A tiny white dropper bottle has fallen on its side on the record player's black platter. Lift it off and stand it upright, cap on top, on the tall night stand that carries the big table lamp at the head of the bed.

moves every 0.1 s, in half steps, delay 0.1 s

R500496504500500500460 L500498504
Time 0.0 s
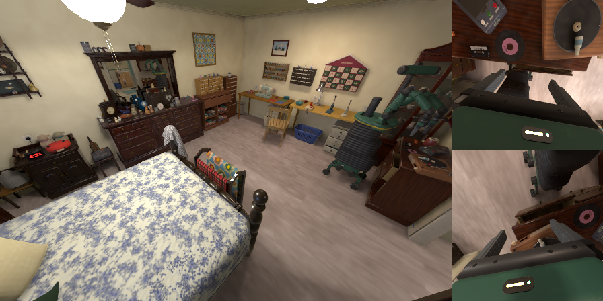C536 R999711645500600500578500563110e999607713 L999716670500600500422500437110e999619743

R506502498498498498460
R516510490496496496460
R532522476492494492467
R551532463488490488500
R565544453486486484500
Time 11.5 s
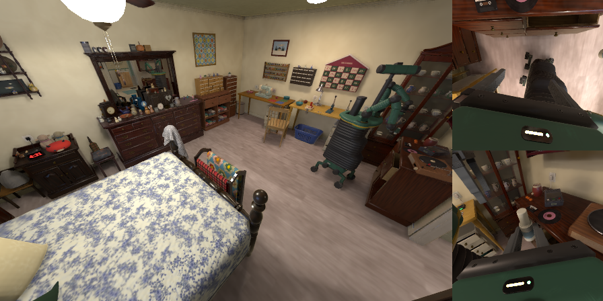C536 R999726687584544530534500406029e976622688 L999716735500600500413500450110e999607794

B451448471
B451447470
B450447470
B450447470
B451447471
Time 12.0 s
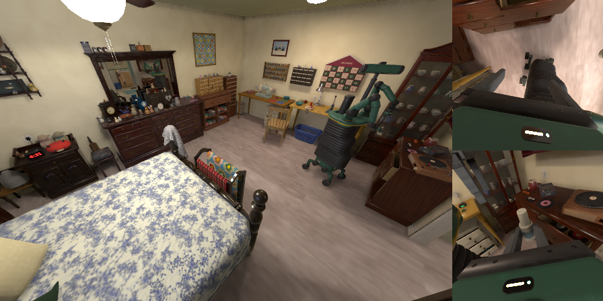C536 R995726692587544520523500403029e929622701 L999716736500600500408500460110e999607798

B453448471
B454450472
B455452473
B457455474
B460457476
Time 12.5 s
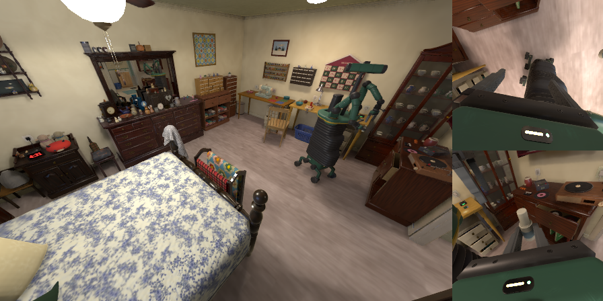C536 R950726702589544511512500401029e885622718 L991716742500600500404500470110e976607806

B464460478
B467464480
B470468482
B474471484
B478475486
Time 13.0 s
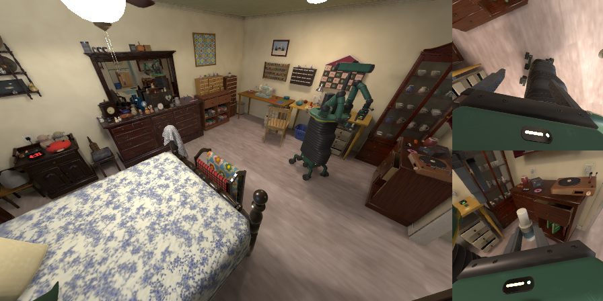C536 R918726712590544504505500400029e853622734 L962716749500600500402500478110e951607814

B482480489
B486485491
B491490494
B495495497
B499498499
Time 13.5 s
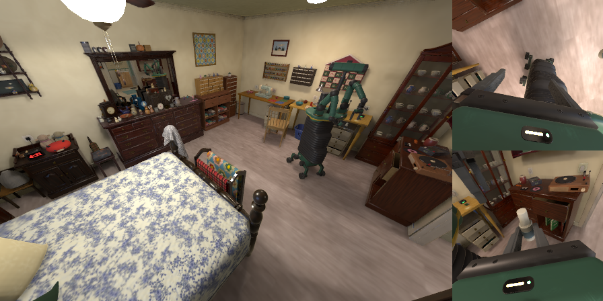C536 R905725717590544501501499400029e839622742 L950716753500600500402500481110e940607818

B502497498
B505495495
B508492491
B510489489
B512486486
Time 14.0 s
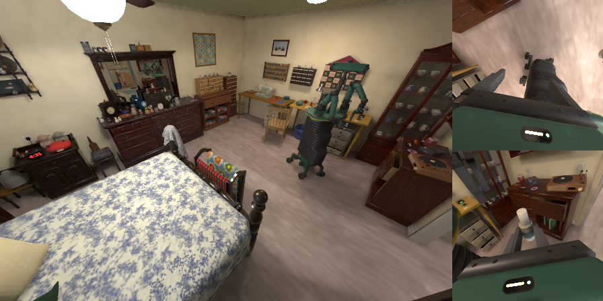C536 R902726714590545499499499400029e835622741 L948716749500600500401500483110e938607816

B514484483
B517481481
B519478478
B521476475
B523474472
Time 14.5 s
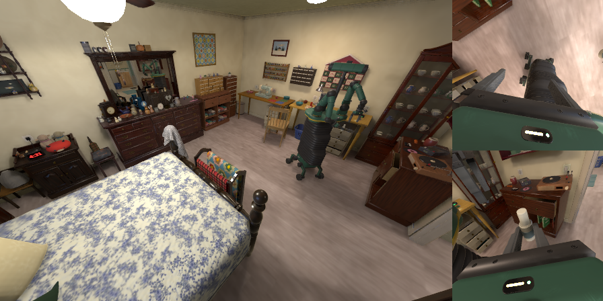C536 R886726703589544493492500400029e822622735 L934716734500600500400500491110e930607803

B525471470
B527468468
B529466466
B531464463
B533462460
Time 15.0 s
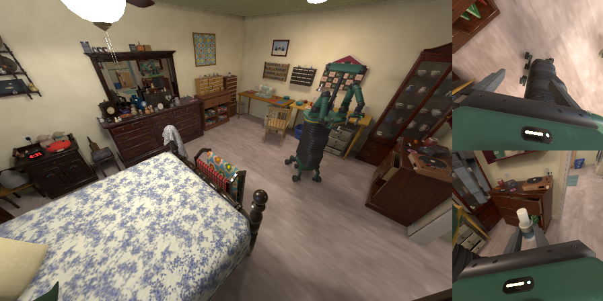C536 R858726687588544482480500402029e800622727 L910716712500600500400500503110e914607781

B535459458
B536457457
B537455455
B539454453
B541452451
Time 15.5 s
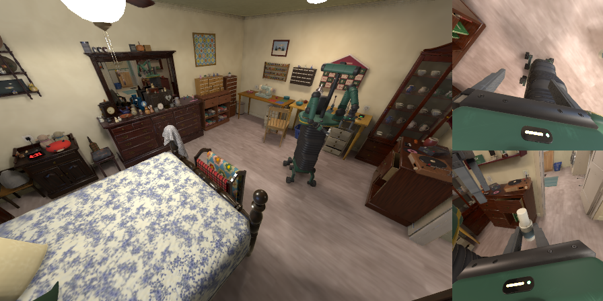C536 R818726670584544468464500407029e768622720 L873716687500600500402500519110e889607755

B542450450
B542448449
B543447447
B545446445
L498496506 B546445445
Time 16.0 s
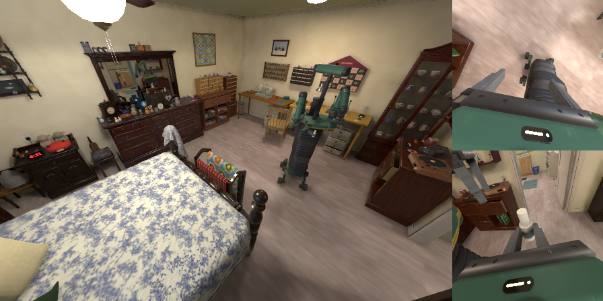C536 R766726660576544452447500415029e728622718 L824716665500600500407500538110e854607729

B546444444
B546444443
B547443442
B548442442
B548441441
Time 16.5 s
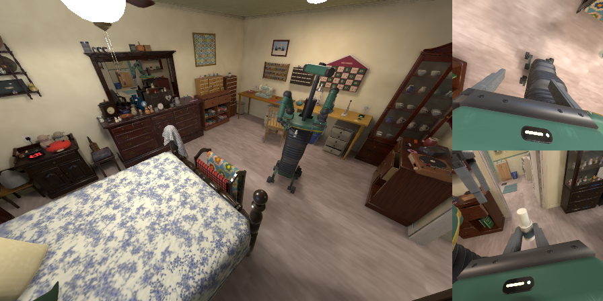C536 R709726660564544437430500429029e684622725 L766716653500600500418500557110e810607709

B548441441
B548441441
B548441441
B548441441
B548442441
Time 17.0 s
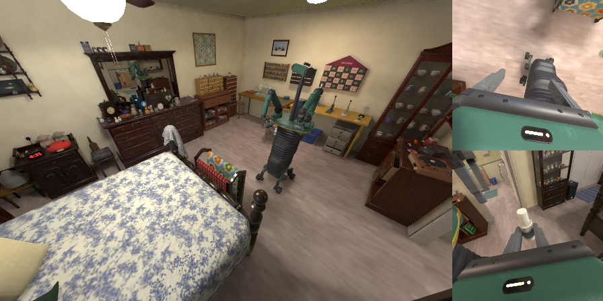C536 R650726673548544424416500446029e641622743 L705716654500600500433500574110e760607699

B548442442
B547443443
B546443443
B546444444
B545445445
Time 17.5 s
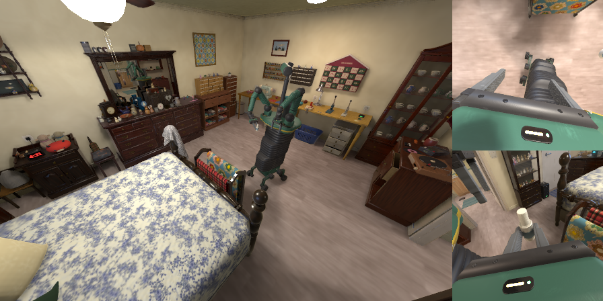C536 R598726699530544416406500466029e603622768 L646716668500600500450500587110e710607700

B544447446
B543448447
B543449449
B541451450
B540452452
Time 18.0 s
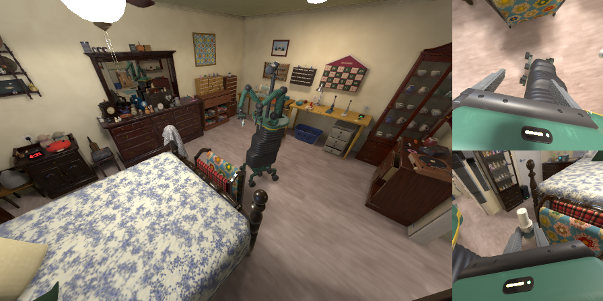C536 R555726732513544411401500486029e575622799 L597716692500600500469500595110e665607710

B538454453
B537456455
B535458457
B534460460
B532462462
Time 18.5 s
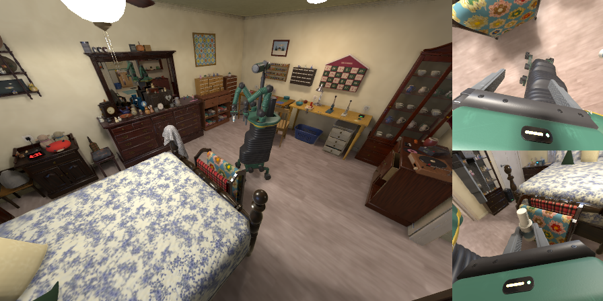C536 R525726767497544410400500503029e555622830 L559716720500600500486500599110e629607727

B531465464
B529467466
B526469468
B524471470
B523474473
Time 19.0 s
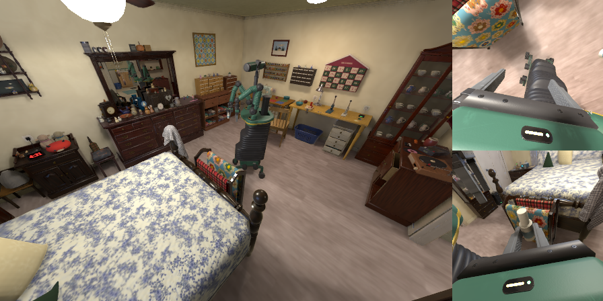C536 R506726796485544411401500516029e544622856 L534716745500600500499500600110e603607743

B521477476
B518479479
B515482482
B513485484
B511488487
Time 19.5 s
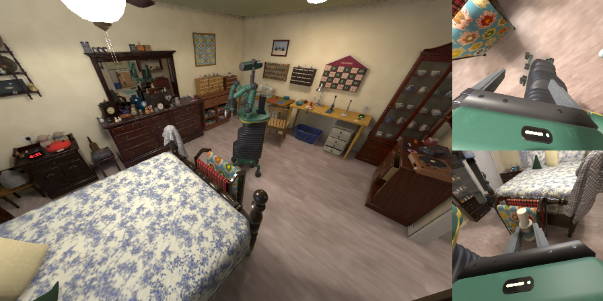C536 R497726816478544413403500524029e539622873 L520716763500600500507500600110e588607756

B509490490
B507493492
B504495495
hold
B502499501
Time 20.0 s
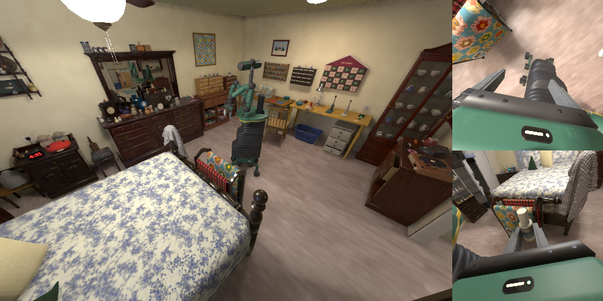C536 R493726824476544414404500527029e537622880 L515716770500600500510500600110e582607762

B505499502
B508498503
B511496504
B514495505
B518494506
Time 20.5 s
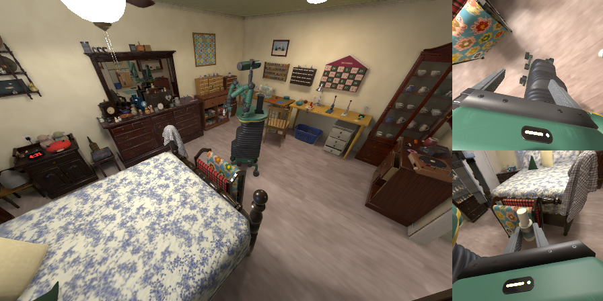C536 R490726823476544414403499526029e534622881 L512716770500600500509500600110e579607763

B521493507
B524491508
B527491509
B530490511
B533489512
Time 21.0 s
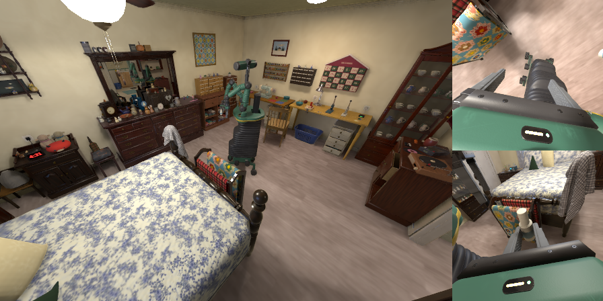C536 R477726826479544413403499523029e520622885 L501716773500600500506500600110e569607768

B536488513
B539487513
B541486514
B544485515
B547484517
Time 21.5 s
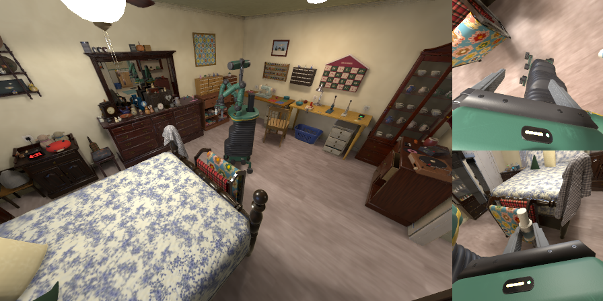C536 R457726829483544412402500518029e497622890 L483716778500600500501500600110e552607775

B550484518
B552483518
B554482518
B556481519
B558481520
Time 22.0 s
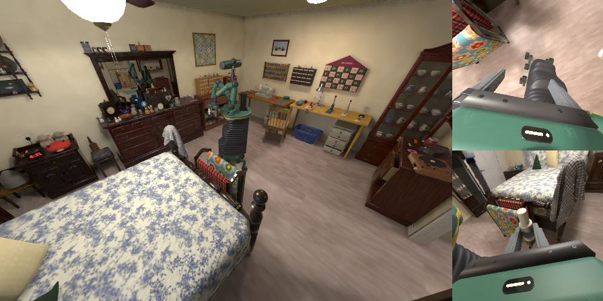C536 R428726831490544411401500511029e466622895 L458716782500600500494500600110e528607784

B560481521
B562480522
R502498498 B563479523
B565478523
B567478523
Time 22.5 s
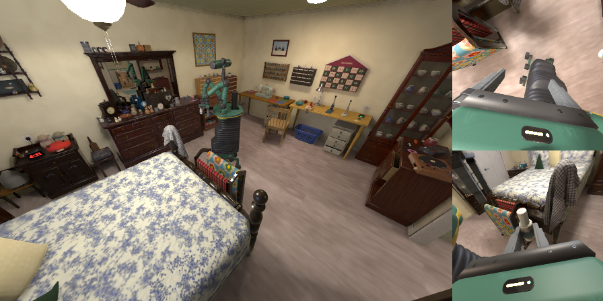C536 R395726832497544410400500503029e427622898 L429716785500600500486500599110e498607793

B568478523
B568478524
B570477525
B571477525
B571477525
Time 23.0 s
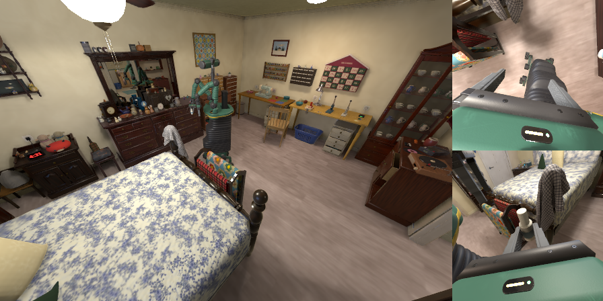C536 R358726829505544410400500494029e384622897 L395716785500600500477500597110e464607799

B572477525
B573476525
B573476525
B572477525
B572477525
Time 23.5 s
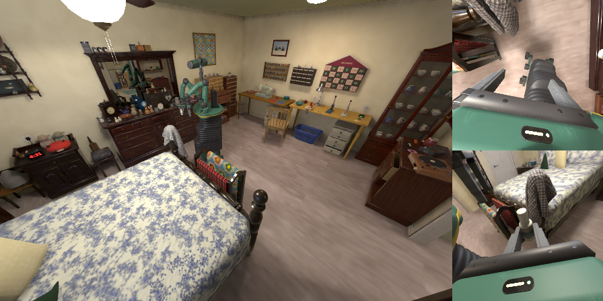C536 R319726822514544411401500485029e339622893 L360716782500600500467500595110e428607803

B572476525
B572476525
B572477525
B571477525
B570477525
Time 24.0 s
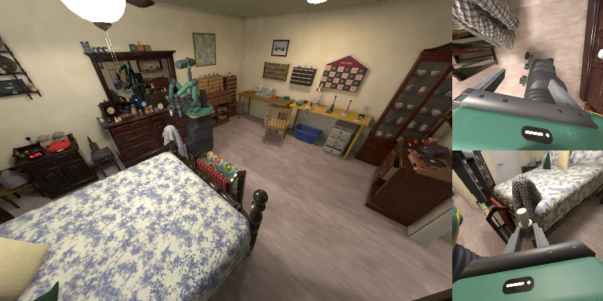C536 R281726812522544413403500475029e294622884 L326716776500600500459500591110e391607803

B569478524
B568478523
B567478523
B565479523
B564480523
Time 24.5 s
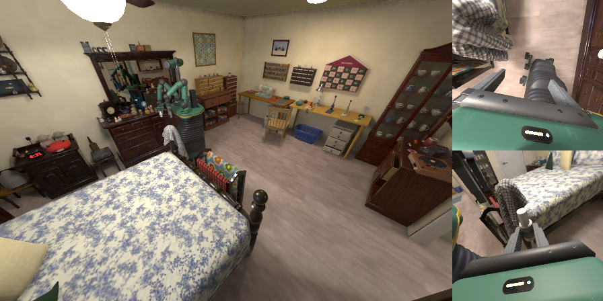C536 R246726798530544415406500466029e252622872 L294716767500600500451500587110e356607800

B562480522
B560480521
B558480520
B557481520
B555482519
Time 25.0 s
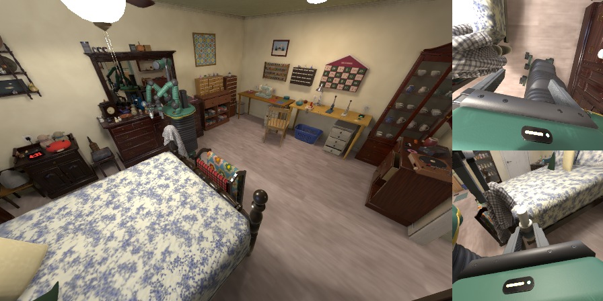C536 R216726784537544418409500459029e216622857 L267716757500600500444500583110e326607794

B552483518
B549484517
B547484517
B545485516
B542486515
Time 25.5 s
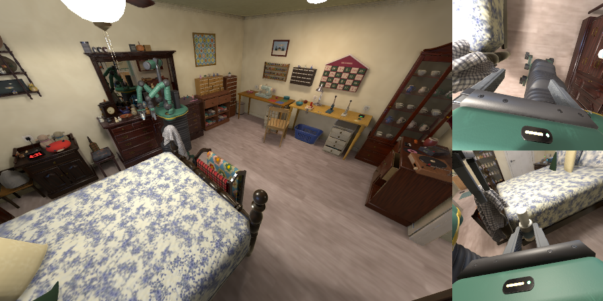C536 R192726770542544421412500453029e187622843 L245716746500600500438500579110e300607788

B539487513
B537488512
B534489512
B530489511
B527490510
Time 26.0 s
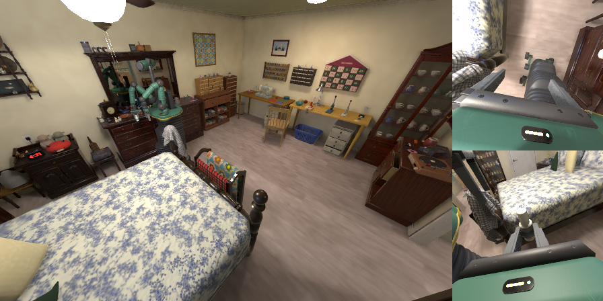C536 R175726759546544423414500449029e165622831 L229716738500600500434500575110e282607781

B525492509
B522493507
B518494506
B515495505
B512496504
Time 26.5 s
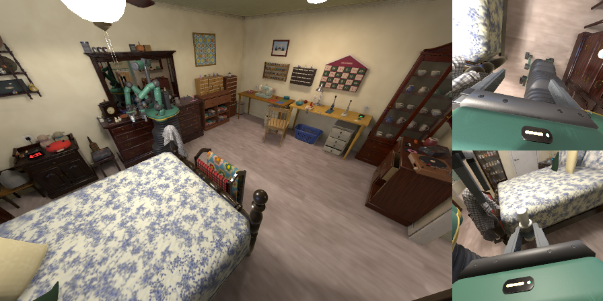C536 R165726752548544424416500446029e152622823 L219716732500600500432500574110e271607777

B508497503
B505498502
hold
hold
hold
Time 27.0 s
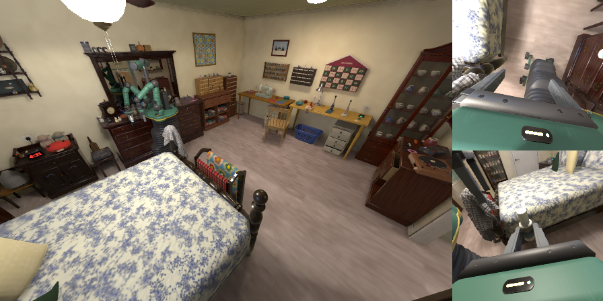C536 R163726750549544425416500445029e148622821 L217716731500600500432500573110e267607776

B502500500
B506500500
B511500500
B517499500
B524499500
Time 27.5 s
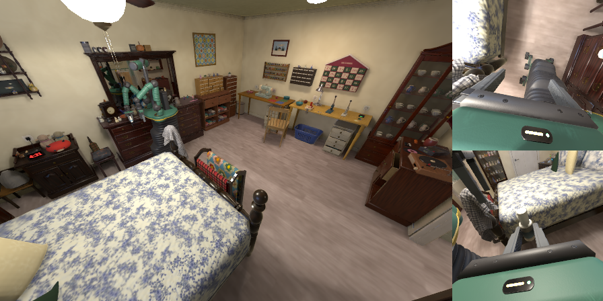C536 R161725748549544425416499446029e147622819 L215716729500600500432500573110e265607774

B530499501
B536500501
B541499500
B546499500
B551499500
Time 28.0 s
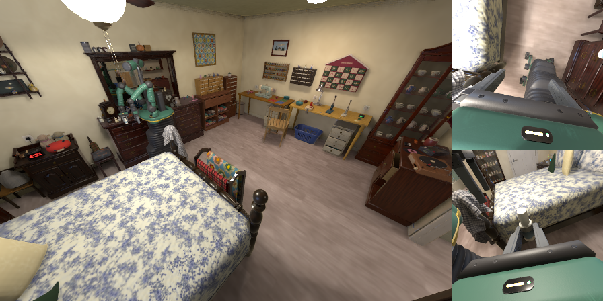C536 R147726735549544425416499445029e134622807 L201716716500600500432500573110e252607763

B555499501
B559499501
B562499500
B565498500
B568498501
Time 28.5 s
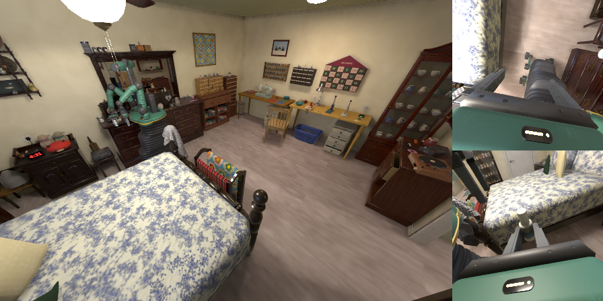C536 R123726714549544425416500445029e111622787 L178716695500600500431500573110e230607742

B570498501
B572499501
B573499500
B573499500
B573498501
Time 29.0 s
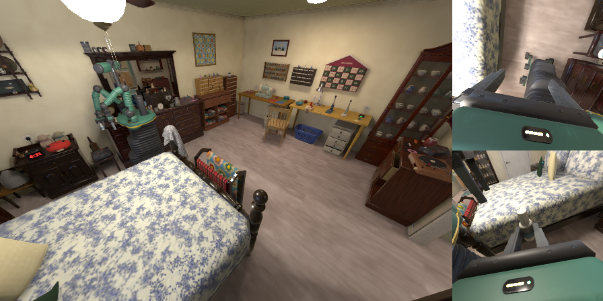C536 R094726688549544425416500445029e082622761 L149716669500600500431500573110e201607717

B573498501
B572498501
B570499501
B568499500
B566498500
